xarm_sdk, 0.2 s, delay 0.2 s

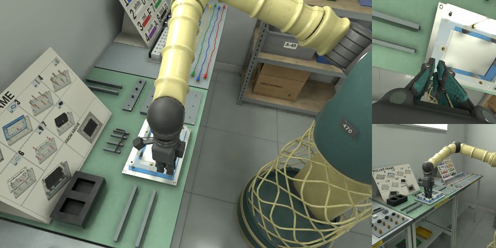R 738 -103 927, 0 1 -100, -56 -83 0, 8. Base. Camera 843 234 1568, -26 -57 -77, -94 34 6
arm.set_servo_cartesian([738.4, -102.6, 926.9, -179.7, 0.2, -34.0])
arm.set_gripper_position(60)
base.move(0.0, 0.0, 0.0)

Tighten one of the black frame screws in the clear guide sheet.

arm.set_servo_cartesian([730.0, -106.8, 926.7, -180.2, 0.1, -81.2])
arm.set_gripper_position(1)
base.move(0.3, 0.1, 0.0)
